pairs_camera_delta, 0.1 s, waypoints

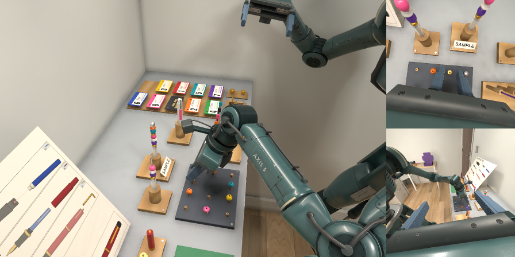R 193 -271 788, -23 78 -58, -97 -24 6, 110. L 1 110 762, -45 61 65, 31 -57 76, 28. Camera 593, 1 -79 -61

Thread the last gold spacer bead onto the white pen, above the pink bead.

L: position x=+0 y=+12 z=+9 rotation rx=+0.0 ry=-0.1 rz=-0.5
